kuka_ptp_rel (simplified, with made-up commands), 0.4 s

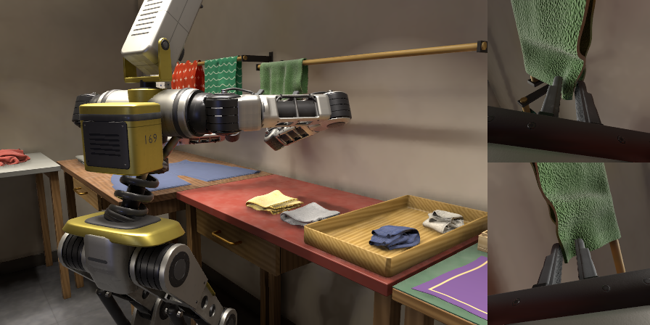R joints 92 50 -113 109 -50 -87 22, 568 -236 1102, 77 -10 63, -60 23 77, 20. L joints 69 5 -75 64 -78 -49 33, 654 -63 1110, 72 -29 64, 64 -10 -76, 20. Torso joints 321. Base. Camera -792 -679 1130, 88 43 -18, 43 -90 -2

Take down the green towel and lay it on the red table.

R: GRIP(6.0)
L: GRIP(12.2)
